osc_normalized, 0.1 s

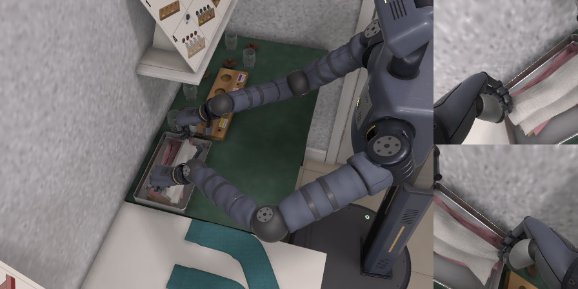R 682 -40 94, 18 -1 -98, 98 -5 18, 0, tips 15 33 123, 21 46 124, 4 44 125, -13 47 122, -28 49 109. L 708 164 79, 17 -4 -98, -97 19 -18, 0, tips 18 -41 122, 21 -57 123, 4 -47 126, -12 -47 121, -27 -89 109. Base. Camera 320 950 1372, 15 -60 -79, -98 -18 -5

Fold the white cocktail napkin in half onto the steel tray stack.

[0.035, -0.006, -0.032, 0.000, 0.000, 0.000, 1.00, 0.000, 0.000, 0.000, 0.000, 0.000, 0.000, 0.000, 0.000, 0.000, 0.000, 0.000, 0.000, 0.000, 0.000, 0.000, 0.024, -0.005, -0.025, 0.000, 0.000, 0.000, 1.00, 0.000, 0.000, 0.000, 0.000, 0.000, 0.000, 0.000, 0.000, 0.000, 0.000, 0.000, 0.000, 0.000, 0.000, 0.000, 0.000, 0.000, 0.000]
